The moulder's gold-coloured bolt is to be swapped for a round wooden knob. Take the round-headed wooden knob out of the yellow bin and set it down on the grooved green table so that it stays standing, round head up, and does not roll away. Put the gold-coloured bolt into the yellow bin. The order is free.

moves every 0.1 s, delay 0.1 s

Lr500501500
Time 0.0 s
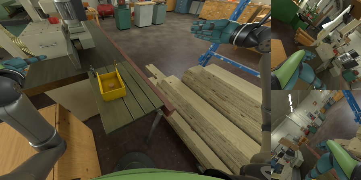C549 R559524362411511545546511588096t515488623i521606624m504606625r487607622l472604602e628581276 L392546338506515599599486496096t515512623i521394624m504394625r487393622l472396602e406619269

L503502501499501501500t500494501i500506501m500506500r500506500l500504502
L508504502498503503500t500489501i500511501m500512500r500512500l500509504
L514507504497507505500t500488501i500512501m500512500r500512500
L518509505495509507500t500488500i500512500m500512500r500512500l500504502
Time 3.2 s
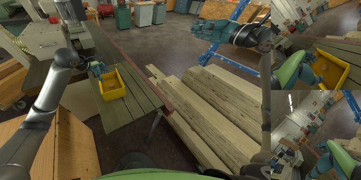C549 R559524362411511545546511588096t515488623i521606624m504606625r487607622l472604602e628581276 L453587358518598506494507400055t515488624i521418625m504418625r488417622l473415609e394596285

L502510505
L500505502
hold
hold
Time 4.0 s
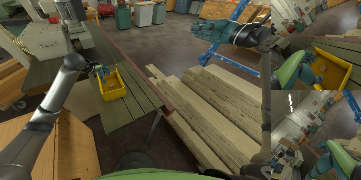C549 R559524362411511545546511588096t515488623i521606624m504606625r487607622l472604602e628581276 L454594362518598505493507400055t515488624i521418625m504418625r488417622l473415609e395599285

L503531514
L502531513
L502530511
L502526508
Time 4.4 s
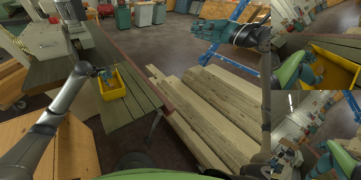C549 R559524362411511545546511588096t515488623i521606624m504606625r487607622l472604602e628581276 L455607368518598505493506400055t515488624i521418625m504418625r488417622l473415609e398603282

L501522505
L500517503t500498500i500503500m500502500r500503500l500502500
L500513502t500494500l500503500
L500509501t500498500i500502500m500502500r500502500l500501500
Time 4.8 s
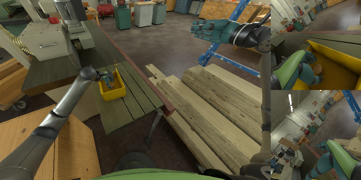C549 R559524362411511545546511588096t515488623i521606624m504606625r487607622l472604602e628581276 L455615370518598505493507400054t515488624i521419625m504419625r488418622l473416609e399606280

L500504500t500494500i500503500m500502500l500501500
Lt500501500i500501500m500501500
Li500499500
Li500499500
Lt500497500i500503500m500503500r500503500l500502500
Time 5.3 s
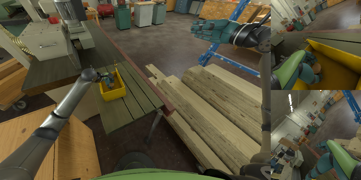C549 R559524362411511545546511588096t515488623i521606624m504606625r487607622l472604602e628581276 L455618370518598505493507400048t515485624i521421625m504421625r488420622l473418609e399607279

Lt500495500i500505500m500505500r500505500l500504500
Li500505500m500505500r500505500l500504500
Lt500496500i500505500m500505500r500505500l500504500
Lt500496500i500505500m500505500r500505500l500504500
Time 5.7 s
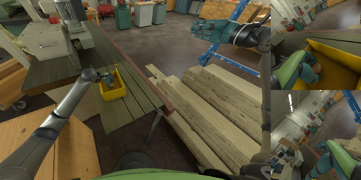C549 R559524362411511545546511588096t515488623i521606624m504606625r487607622l472604602e628581276 L455618370518598505493507400039t515480624i521426625m504426625r488425622l473422609e399607279

Lt500496500i500505500m500505500r500505500l500504500
Lt500496500i500505500m500505500r500505500l500504500
Lt499500500i500501500m500501500r500506500l500505500
Lt500493498i500502499m500501499r500505500l500507500
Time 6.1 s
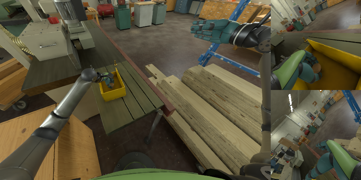C549 R559524362411511545546511588096t515488623i521606624m504606625r487607622l472604602e628581276 L455618370518598506493507400032t515478625i521431626m504431626r488431622l473428609e399607279

Lt501487497i500505499m500503499
L501499500t501483496i500507498m500505498
L501493500t501485497i500508498
L500484500i499509498m500507498r500501500l500501500
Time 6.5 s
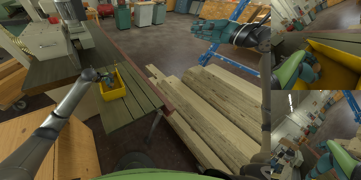C549 R559524362411511545546511588096t515488623i521606624m504606625r487607622l472604602e628581276 L455617370518598505493507400030t515476624i521431625m504430626r488435622l472434609e399607279

L500472500
L502463499
L509456498
L517454496
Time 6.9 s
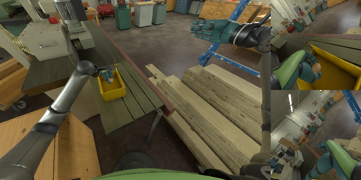C549 R559524362411511545546511588096t515488623i521606624m504606625r487607622l472604602e628581276 L456604370518598506493507400030t515476624i521431625m504430625r488436622l472435609e399603284

L528460492
L539472488e520487523
L546484486
L549495486
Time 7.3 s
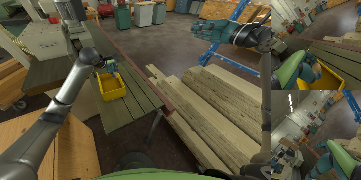C549 R559524362411511545546511588096t515488623i521606624m504606625r487607622l472604602e628581276 L470589366518598506493507401030t515476624i521431625m504430625r488436622l472435609e406596294

L551503485
L550509485
L547517486e523503506
L543525487e509495506
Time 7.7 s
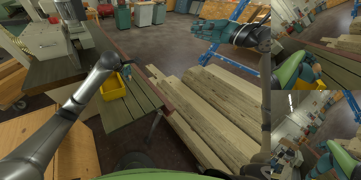C549 R559524362411511545546511588096t515488623i521606624m504606625r487607622l472604602e628581276 L489590360518598505493507400030t516476624i521431625m504430625r488436622l472435609e419597300

L533533490e501497502
L523538493e503508495
L514536495
L508531497
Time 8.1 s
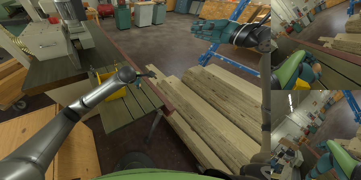C549 R559524362411511545546511588096t515488623i521606624m504606625r487607622l472604602e628581276 L505606355518598505493507400030t516476624i521431625m504431625r488436622l472435609e423598300

L503522499
L501515500500501500500
L500508500
hold
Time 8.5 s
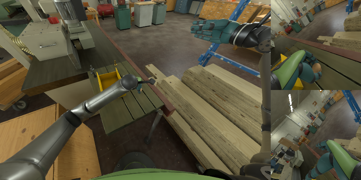C549 R559524362411511545546511588096t515488623i521606624m504606625r487607622l472604602e628581276 L507615355518598505492506401030t516476624i521431625m504431625r488436622l472435609e423603297

hold
hold
L500505500
L500509500
L500510500
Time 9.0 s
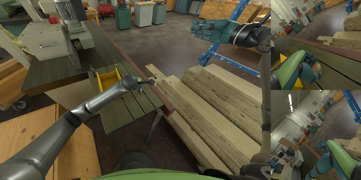C549 R559524362411511545546511588096t515488623i521606624m504606625r487607622l472604602e628581276 L507616355518598505492507401030t516476624i521431625m504431625r488436622l472435609e423603296

L500509500t500485496
L500507500
L500505500t500489498i500507499m500505499
Lt500496500i500502500m500502500
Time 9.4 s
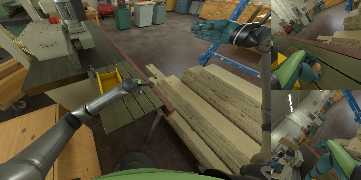C549 R559524362411511545546511588096t515488623i521606624m504606625r487607622l472604602e628581276 L507619355518598505492507401030t515476624i521431625m504431625r488436622l472435609e422605295

Lt500501500i500499500m500499500r500499500l500499500
Lt500501500i500498500m500499500r500498500l500498500
Lt500502500i500498500m500498500r500497500l500497500
Lt500502500i500497500m500498500r500497500l500497500
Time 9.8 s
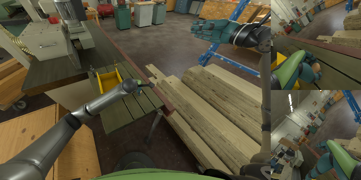C549 R559524362411511545546511588096t515488623i521606624m504606625r487607622l472604602e628581276 L507620355518598505492507401033t515478624i521430626m503429626r488435622l472434609e422605294

Lt500505500i500495500m500495500r500493500l500493500
Lt500508500i500491500m500492500r500489500l501487500
Li500493500r500488500
Ll500492500
